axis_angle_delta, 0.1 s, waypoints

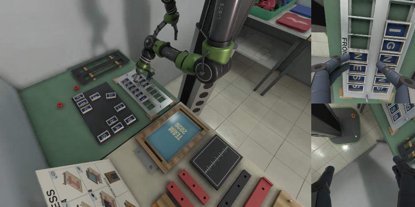R 80 -221 1037, 22 0 -98, 98 0 22, 126, tips 0 -75 146, 12 74 147, -12 74 147. L 264 24 895, 0 -1 -100, 87 50 -1, 58, tips 0 38 145, 12 -37 146, -12 -37 146. Base. Camera 336 647 1534, -14 -57 -81, -98 19 4

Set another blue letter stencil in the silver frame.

right position: 0.0 0.0 0.0; rotation: -0.11 -0.99 0.13 0.3; thumb: 0.0 0.0 0.0; index: 0.0 0.0 0.0; middle: 0.0 0.0 0.0
left position: 8.8 1.8 0.8; rotation: -0.86 -0.48 0.16 0.3; gripper: 5.8; thumb: 0.0 0.0 0.0; index: 0.0 0.0 0.0; middle: 0.0 0.0 0.0
base: 0.0 0.0 -0.1
